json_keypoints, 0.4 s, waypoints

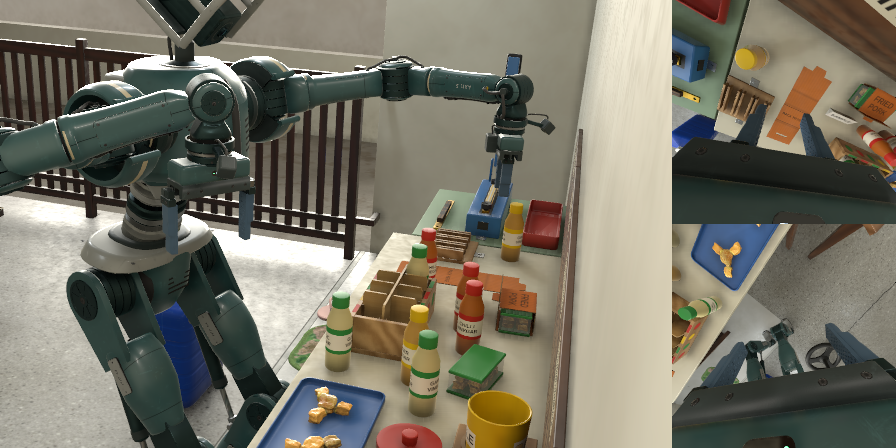R 359 -311 259, -1 -1 -100, -35 -94 1, 110. L 531 435 194, 0 0 -100, 50 -86 0, 48. Base. Camera 1101 -1166 703, -49 80 -35, 84 54 5
{"right": {"points": [359.3, -310.4, 379.1, 381.2, -250.4, 258.6, 336.0, -372.2, 259.7]}, "left": {"points": [530.8, 435.7, 314.1, 547.7, 405.7, 194.1, 513.3, 464.8, 194.0]}, "base": [0.0, 0.0, 0.000]}

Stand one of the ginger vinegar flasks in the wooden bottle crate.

{"right": {"points": [359.2, -310.3, 379.4, 381.2, -250.3, 258.8, 335.9, -372.1, 260.0]}, "left": {"points": [539.4, 516.6, 297.6, 558.7, 488.3, 177.6, 519.7, 544.5, 177.6]}}
